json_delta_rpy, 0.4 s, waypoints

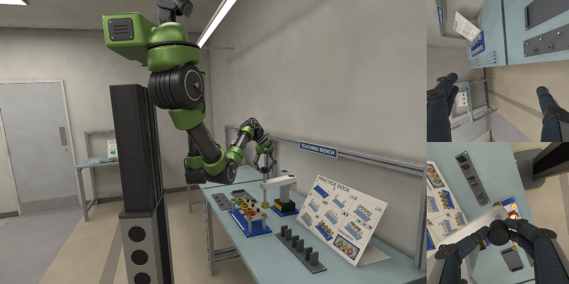R 427 241 1189, -1 0 -100, -100 5 1, 23, tips 0 -21 144, 12 19 145, -12 20 146. L 94 631 1172, 3 81 -58, -2 -58 -82, 126, tips 0 75 145, 12 -74 147, -12 -74 147. Base. Camera 182 -848 1522, -1 99 -16, 100 0 -6

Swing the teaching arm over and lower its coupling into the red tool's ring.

{"right": {"position": {"x": -69.1, "y": 84.4, "z": 1.1}, "rotation": {"roll": 0.0, "pitch": -0.2, "yaw": -21.0}, "grip": 0.07, "thumb": {"thumb_x": 0.0, "thumb_y": 29.9, "thumb_z": -14.9}, "index": {"index_x": 0.0, "index_y": -22.4, "index_z": -9.0}, "middle": {"middle_x": 0.0, "middle_y": -25.8, "middle_z": -11.0}}, "left": {"position": {"x": -0.5, "y": 0.4, "z": -0.2}}, "base": {"forward": 0.0, "left": 0.1, "turn_left": 0.0}}
